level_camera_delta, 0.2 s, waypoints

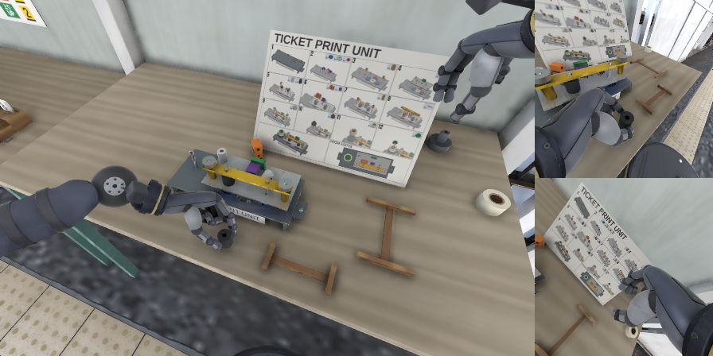R 285 240 347, 0 100 0, 9 0 100, 36, tips 15 21 125, 23 72 125, 6 73 125, -10 40 66, -21 39 59. L -91 485 244, 49 71 -51, -72 1 -69, 12, tips 15 -28 124, 15 -65 126, 7 -45 62, -10 -43 56, -22 -42 51. Base. Head 0 50. Camera 1376, -1 77 64, 100 1 0

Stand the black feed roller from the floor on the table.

R500500500500500500501t500499500m500500500r500500500l500500500 L499500500500500500488t501490498i501510498m500500500r500500500l500500500 B500500500
